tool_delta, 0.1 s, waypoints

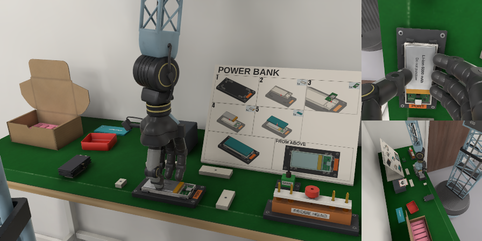R -71 492 856, -1 100 0, 37 0 93, 31, tips 0 -28 176, 30 26 178, 0 26 178, -30 26 178. Camera 540, -2 37 93, 100 5 0

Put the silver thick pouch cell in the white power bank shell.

R502501487500500499502t500500500i500500499m500500499r500500499
